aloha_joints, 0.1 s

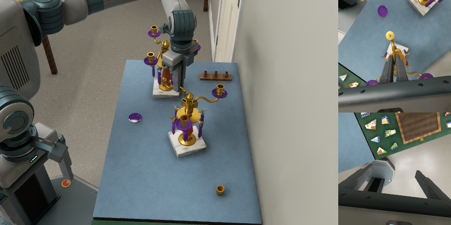R joints 110 47 -87 122 -69 97 -103, 478 -211 1180, 0 0 -100, 0 -100 0, 128. L joints 79 73 -77 124 90 -95 -141, 461 403 1020, -3 0 -100, 19 98 0, 8. Torso joints 764. Base. Camera 893 -414 1821, -35 61 -71, 87 50 0
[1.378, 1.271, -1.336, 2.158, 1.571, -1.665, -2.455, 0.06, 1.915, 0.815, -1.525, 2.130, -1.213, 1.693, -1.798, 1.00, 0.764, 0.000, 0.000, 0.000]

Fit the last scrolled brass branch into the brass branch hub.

[1.375, 1.267, -1.338, 2.145, 1.575, -1.663, -2.463, 0.00, 1.915, 0.814, -1.525, 2.130, -1.213, 1.693, -1.798, 1.00, 0.764, 0.000, 0.000, 0.000]
